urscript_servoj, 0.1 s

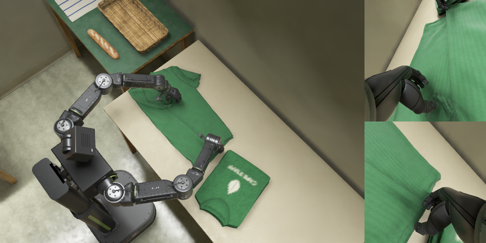R joints 87 39 -101 64 88 -67 27, 615 -274 66, -43 0 -90, 90 0 -43, 39, tips 13 13 104, 18 65 105, 3 65 105, -10 66 103, -23 67 92. L joints 88 24 -104 62 98 -51 -7, 645 107 70, -14 14 -98, -71 67 20, 39, tips 13 -14 104, 18 -65 105, 3 -65 105, -10 -66 103, -23 -67 91. Torso joints 688. Base. Camera 118 -734 2030, 23 33 -92, 77 -64 -4
servoj([1.5222, 0.6726, -1.7592, 1.1115, 1.5349, -1.1715, 0.4627]) # right
rq_move(132) # right
set_thumb([0.013, 0.013, 0.104]) # right
set_index([0.018, 0.065, 0.105]) # right
set_middle([0.003, 0.065, 0.105]) # right
set_ring([-0.010, 0.066, 0.103]) # right
set_little([-0.023, 0.067, 0.092]) # right
servoj([1.5394, 0.4126, -1.8167, 1.0768, 1.7190, -0.8830, -0.1254]) # left
rq_move(132) # left
set_thumb([0.013, -0.014, 0.104]) # left
set_index([0.018, -0.065, 0.105]) # left
set_middle([0.003, -0.065, 0.105]) # left
set_ring([-0.010, -0.066, 0.103]) # left
set_little([-0.023, -0.067, 0.091]) # left
set_torso([0.688])
set_base([0.000, 0.000, 0.0000])

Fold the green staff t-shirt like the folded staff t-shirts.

servoj([1.5648, 0.7792, -1.7669, 1.3329, 1.4339, -1.1106, 0.6066]) # right
rq_move(128) # right
set_index([0.018, 0.065, 0.106]) # right
set_middle([0.003, 0.066, 0.105]) # right
set_ring([-0.010, 0.065, 0.103]) # right
set_little([-0.023, 0.068, 0.092]) # right
servoj([1.6001, 0.5133, -1.8609, 1.2489, 1.6112, -0.8206, 0.1116]) # left
rq_move(128) # left
set_index([0.018, -0.066, 0.105]) # left
set_middle([0.003, -0.066, 0.105]) # left
set_base([0.000, 0.000, -0.0002])
